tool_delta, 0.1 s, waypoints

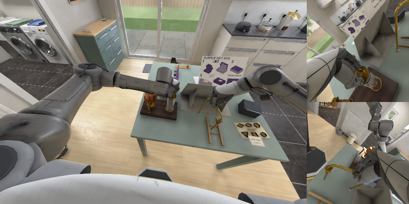R 342 456 349, 0 100 0, -98 0 20, 0, tips 18 46 133, 26 54 135, 6 52 133, -11 46 60. L 135 524 499, 1 100 -1, -63 -1 -78, 29, tips 15 -27 134, 25 -72 135, 7 -72 135, -11 -47 60. Base. Camera 735, 0 78 63, 100 0 0

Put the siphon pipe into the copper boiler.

R499500499500500499500t500509496i498494498m500496498r500500500 L500500513501499500485t494485496i499507498m499507497r500501500 B500500500
